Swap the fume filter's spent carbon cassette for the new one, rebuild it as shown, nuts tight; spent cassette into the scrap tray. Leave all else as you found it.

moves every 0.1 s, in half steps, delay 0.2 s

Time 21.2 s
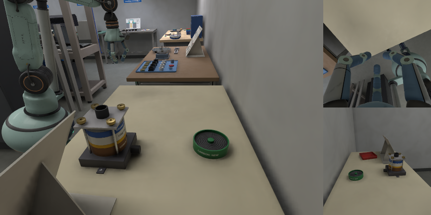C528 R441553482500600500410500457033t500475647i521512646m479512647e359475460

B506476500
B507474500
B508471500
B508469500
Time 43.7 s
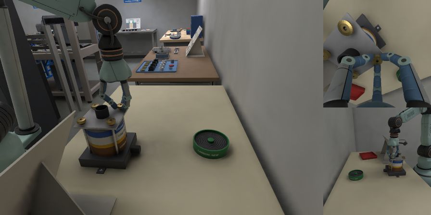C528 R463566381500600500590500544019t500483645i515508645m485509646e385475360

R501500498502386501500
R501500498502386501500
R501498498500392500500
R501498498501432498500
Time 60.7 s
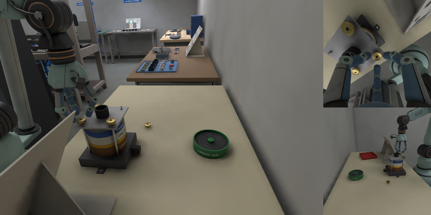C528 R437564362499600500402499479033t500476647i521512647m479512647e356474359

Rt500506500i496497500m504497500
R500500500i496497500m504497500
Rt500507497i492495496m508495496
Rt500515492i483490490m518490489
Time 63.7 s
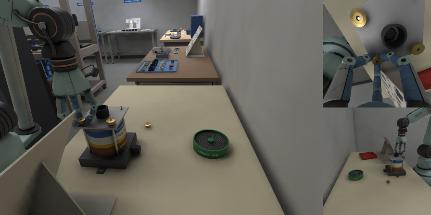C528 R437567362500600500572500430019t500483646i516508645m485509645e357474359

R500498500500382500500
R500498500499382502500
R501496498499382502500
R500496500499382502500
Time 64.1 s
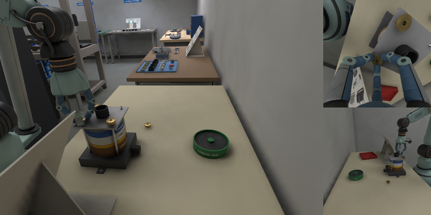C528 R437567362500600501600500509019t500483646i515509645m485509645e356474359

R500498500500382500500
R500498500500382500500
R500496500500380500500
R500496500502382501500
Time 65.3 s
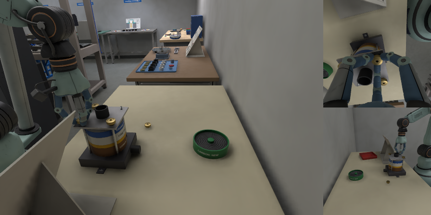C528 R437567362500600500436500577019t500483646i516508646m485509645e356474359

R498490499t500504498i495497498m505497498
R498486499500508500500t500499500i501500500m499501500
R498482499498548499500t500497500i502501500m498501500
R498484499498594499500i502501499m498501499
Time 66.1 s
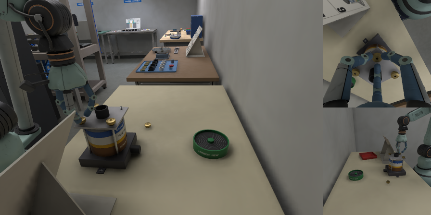C528 R437564362500600500500500600026t500479646i518509645m482511646e355474359

R500500500500618500500i501501501
R500500500500618500500
R500500500500620500500
R500500500499620502500
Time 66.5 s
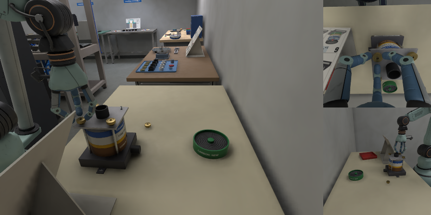C528 R437564362500600500577500563030t500477646i520511647m480512646e355474359

R500500500499620502500
R500500500498618499500
R500500500498620499500
R500502500500618500500
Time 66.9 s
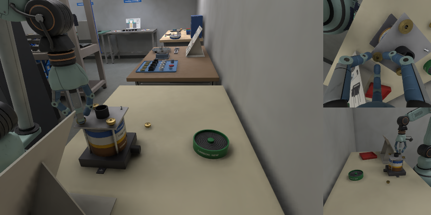C528 R437564362499600500598501479030t500477646i520511647m480512647e355474359

R500508500500618500500
R500514500498620499500
R500512500498620499500
R500504500500620500500
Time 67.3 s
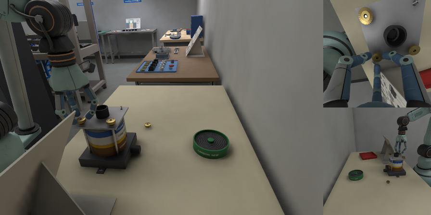C528 R437565362500600500545500411030t500477646i520511647m480512647e356474359

R500500500500618500500
R500500500500612500500t500504500i495498500m504497500
R499502502500572500500
R500504500t500504500i495497500m504497500
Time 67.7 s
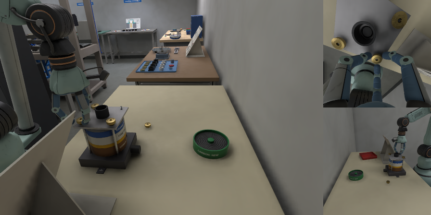C528 R437566362500600500460500409030t500477646i520511647m480512647e356474359

R500502500498492499500t500502499i497498498m503499498
R500502500500470500500t500509496i488493493m511494494
R500502500500434500500t500516492i480488487m520489488
R502500501500402500500t500520490i476485484m524487485
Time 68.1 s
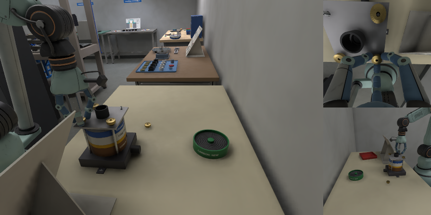C528 R437566362501600500446500416023t500480646i516510647m483509646e356474359

R500498500500386500500t500520489i476484483m525487484
R500498500500382500500t500520489i475483482m526487483
R500498500502384501500
R500498500502382501500
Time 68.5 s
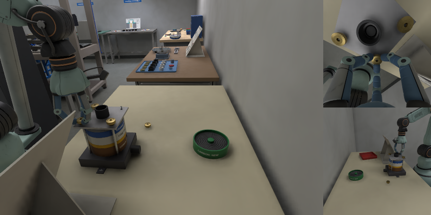C528 R437566362500600500515500401019t500482646i514510645m485508645e356474359

R500498500500382500500t500520489
R498498499500384500500
R498498499502384501500
R498500499502382501500
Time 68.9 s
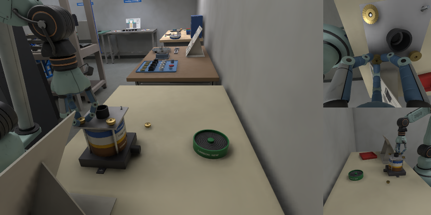C528 R438566362500600500585500448019t500482645i514510645m485508645e356474359

R500500500500384500500i476481482m526488483
R498498499500384500500
R498498499500384500500
R500498500500384500500
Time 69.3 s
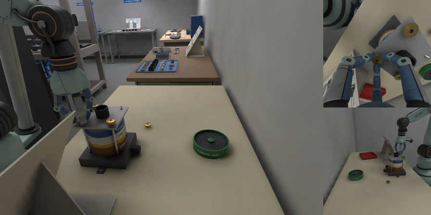C528 R437566362500600500595500532019t500482645i514510646m485508645e356474359

R498498499502382501500
R498498499502382501500
R500498500500382500500
R498498499500384500500
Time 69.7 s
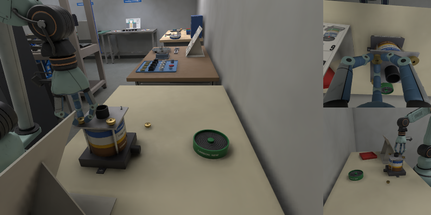C528 R437566362500600500536500593019t500482645i515509646m485509645e356474359

R498498499500384500500
R500500500500390500500
R501498498500430500500
R501498498500476500500
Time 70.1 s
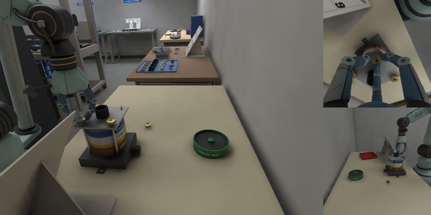C528 R437566362500600500453500588019t500482645i515509646m485508645e356474359

hold
R500498500500500500500
Rt500515492i481486487m520490488
R499494497t500505498i493495497m507497497
R499488497500508500500t500499500i501501500m499500500
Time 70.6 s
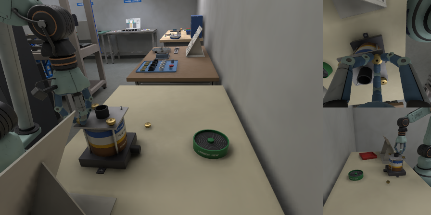C528 R437566362500600500436500576019t500482645i515509646m485508645e356474359

R498486499500550500500t500497500i502501500m498501500
R498486499498594499500
R500494500498614499500t500499500
R500498500500620500500t500499500i503501500m498501500
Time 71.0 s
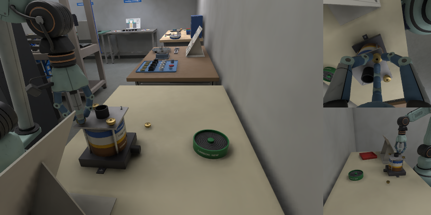C528 R437564362500600500467500594024t500480645i516510646m483510646e355474359

R500500500500622500500t500498501
R500500500499618502500m498502501
R500500500499618502500i502501501
R500500500500620500500
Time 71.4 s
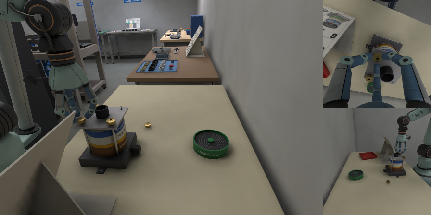C528 R437564362500600500553500585028t500478646i519511646m481511646e355474359

R500500500500620500500t500499500
R500500500500618500500m499500500
R500500500500618500500
R500500500498618499500
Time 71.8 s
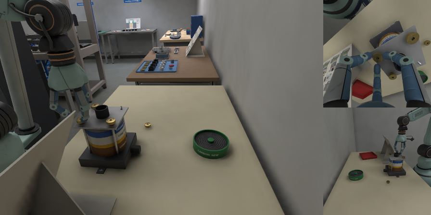C528 R437564362500600500599500512030t500477646i520512647m480512647e355474359

R500500500498620499500
R500502500500618500500
R500508500500620500500
R500514500500618500500
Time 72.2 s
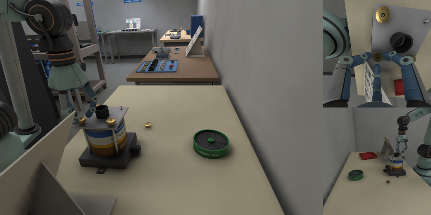C528 R437564362500600500572500430031t500477646i520512647m480512647e355474359

R500510500500618500500
R500504500500622500500
R500500500498620499500
R500500500497612501500t500504500i495497500m504498500
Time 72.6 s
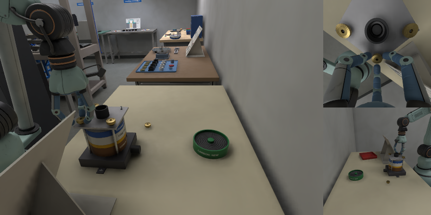C528 R437566362500600501491501400031t500477646i520512647m480512647e356474359

R500502500500570500500
R502504501500524500500t500504500m504498500
R502504501500492500500t500501499i497498498m502499499
R500502500500470500500t500508496i488493493m511494494
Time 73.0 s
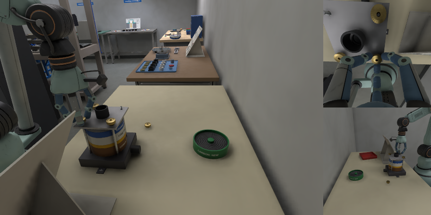C528 R437566362500600500441500419024t500480647i516510647m483510647e356474359

R500500500500436500500t500516492i480487487m520488487
R499500502500402500500t500519490i476485484m524486484
R499500502500386500500t500520490i476485483m524486484
R500498500502382501500t500520489i474484482m526486483
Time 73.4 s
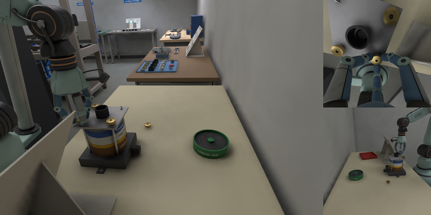C528 R437566362500600500482500402020t500482645i514509646m484509645e356474359

R500498500502382501500m525486483
R500498500503386499500
R500498500501384498500
R498498499500382500500
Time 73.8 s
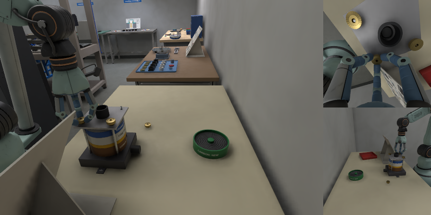C528 R438566362500600501564500423019t500482645i514509646m485509645e356474359

R498498499500382500500
R500498500502384501500
R498498499500384500500
R498498499500384500500
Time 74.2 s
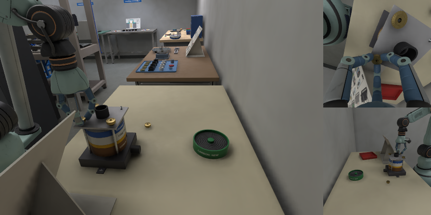C528 R438566362500600501600500500019t500482645i515509646m485509645e356474359

R498498499500382500500
R498498499500382500500
R498498499500384500500
R500498500500384500500
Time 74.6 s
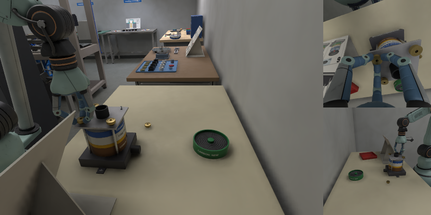C528 R437566362500600500564500577019t500482645i515509646m485509645e356474359

R500498500500384500500
R499498497500382500500
R501498498500382500500
R500500500500392500500t500517491i477484483m523487485
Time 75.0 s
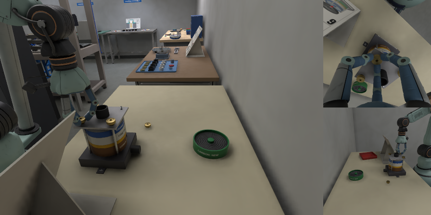C528 R437566362500600500482500598019t500482645i514509646m485509645e356474359

R501498498500432500500t500520490i474483481m525485483
hold
hold
hold
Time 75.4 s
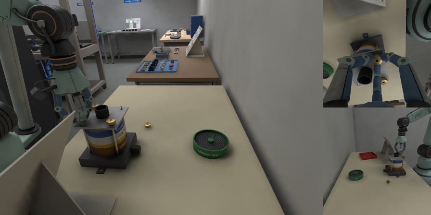C528 R437566362500600500436500577019t500482645i515509646m485509645e356474359

R498494499t500510495i486491492m514492493
R498488499500508500500t500499500i499500500m501500500
R499486497500550500500t500498500i502501500m499501500
R499486497500594500500t500498500m498501499
R500492500499616502500m499500499
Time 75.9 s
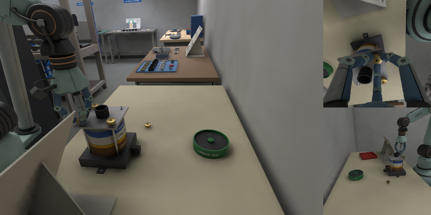C528 R437565362500600500441500581022t500481646i516509646m483510646e355474359

R500498500499620502500i503502500m498500500
R500502500498620499500t500499501i503502501m498501501
R500502500498620499500t500498501i503502501m498501501
R500500500500618500500m498501501
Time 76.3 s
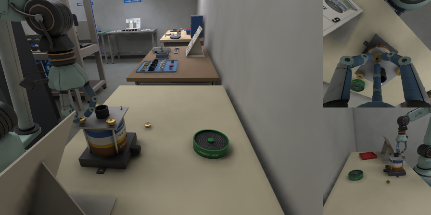C528 R437564361500600500522500598025t500479646i517511646m482510645e355474359

R500500500500620500500
R500500500500618500500t500499500i501500500
R500500500500620500500
R500500500500618500500
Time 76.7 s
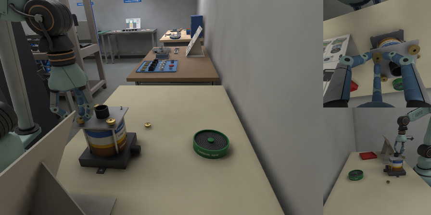C528 R437564361500600500590500544029t500477647i519512647m480511646e355474359

R500500500500620500500
R500500500500620500500
R500500500500620500500
R500508500499618502500
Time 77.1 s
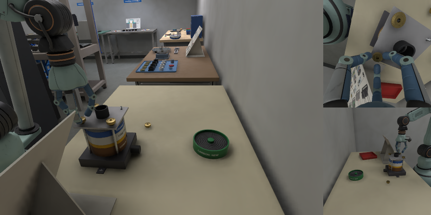C528 R437564361500600500591500458030t500477647i520512647m480511647e355474359

R500514500499620502500
R500510500498620499500
R499502502498620499500
R499500502498618499500
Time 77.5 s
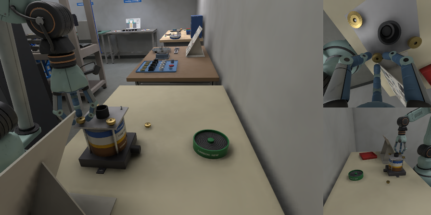C528 R437566361499600500524500403030t500477647i520512647m480511647e356474359

R500500500500612500500t500505500i496497500m504498500
R500502500500570500500
R502504501t500505500i495497500m504498500
R502504501500492500500t500502499i497499499m503498499
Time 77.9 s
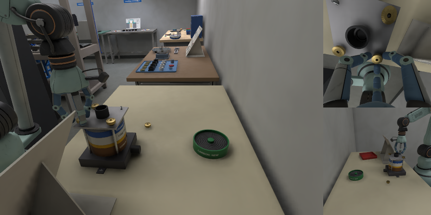C528 R437566362500600500445500416026t500479647i519511647m482511647e356474359

R500502500500470500500t500510495i486493493m513492493
R500500500500436500500t500518490i477486485m523487485
R500500500500402500500t500522488i474484481m527485481
R500500500500386500500t500519490i477485484m524488484
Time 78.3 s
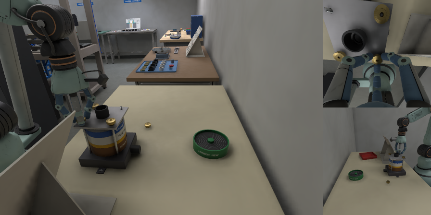C528 R437566362500600500455500411020t500482646i515510646m484508646e356474359

R500498500503384499500t500520489i476484482m526487482
R500498500502384501500
R500498500500384500500
R500498500500384500500
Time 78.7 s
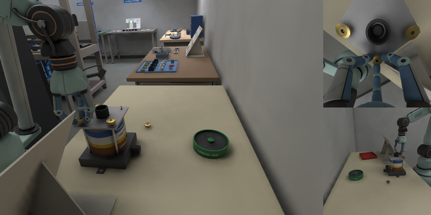C528 R437566362500600501537500407019t500482646i515509646m485508645e356474359

R500498500502382501500
R500498500502386501500
R498498499503384499500
R498498499500382500500t500518491i479484485m524489485
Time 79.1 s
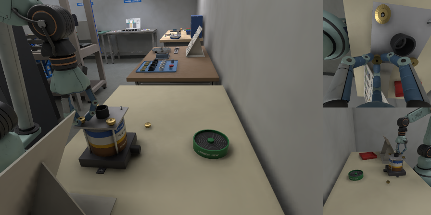C528 R437566362500600500595500468019t500482646i514509646m485508645e356474359

R500498500500384500500t500520489i476483482m526487482
R500498500500382500500
R498498499500384500500
R498498499500384500500
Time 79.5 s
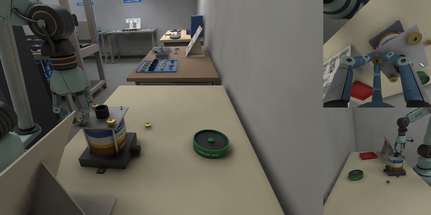C528 R437566362500600500585500552019t500482646i515509646m485508645e356474359

R500498500502382501500
R500498500502382501500
R498498499500384500500
R498498499500382500500
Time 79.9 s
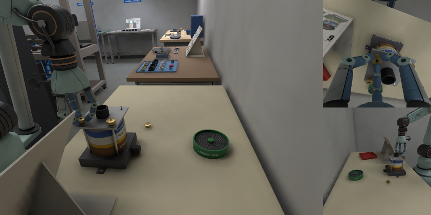C528 R437566362500600500515500599019t500482645i515509646m485509645e356474359

R500500500500390500500
R500498500500432500500
hold
Rt500518490i479485484m523489485
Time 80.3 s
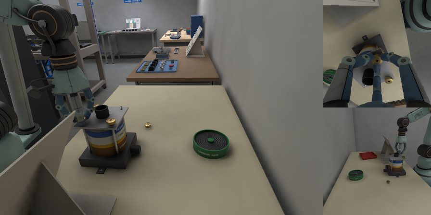C528 R437566362500600499439500579019t500482645i515509646m485508645e356474359

Rt500514493i483487489m518492490
Rt500510495i487490492m514494493
R499494497t500504499i495497498m505497498
R498488496500508500500t500499500i500501500m499500500
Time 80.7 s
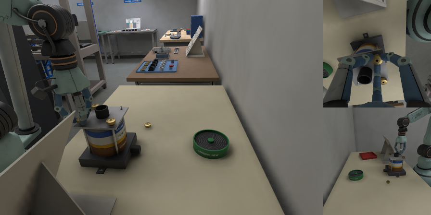C528 R437566362500600499436500577019t500482646i516509646m485509645e356474359

R498486499500548500500t500497500i502501500m498501500
R498488499500594500500m499500499
R500496500500616500500
R500500500500618500500i502501500m499501500
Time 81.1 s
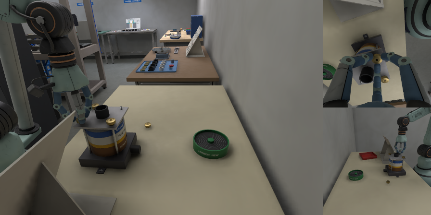C528 R437564362500600500457500590024t500480646i517510646m483510646e355474359

R500500500500618500500t500499500i502501500m498501500
R500500500499620502500t500498501m498501501
R500500500499618502500i502501501m498501501
R500500500500620500500
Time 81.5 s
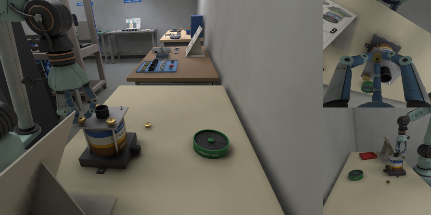C528 R437564362500600500543500591027t500478646i519511646m481511646e355474359

R500500500498618499500
R500500500500620500500
R500500500500620500500
R500500500500620500500
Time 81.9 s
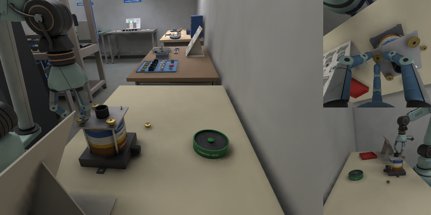C528 R437564362500600500597500524030t500477647i520511647m480511646e355474359

R500500500500618500500
R500502500499620502500
R500506500499620502500
R500512500498618499500
